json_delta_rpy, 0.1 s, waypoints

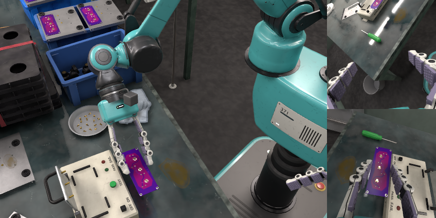R 587 -199 895, 26 72 -64, 95 -32 3, 47. L 458 124 934, 48 -58 -66, -86 -45 -24, 116. Camera 861 157 1568, -48 -47 -74, -71 71 1

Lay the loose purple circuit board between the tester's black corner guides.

{"right": {"position": {"x": 64.1, "y": -36.0, "z": -3.0}, "rotation": {"roll": 0.7, "pitch": 1.7, "yaw": -0.7}, "grip": 0.36}, "left": {"position": {"x": -0.6, "y": 0.0, "z": 0.8}}}
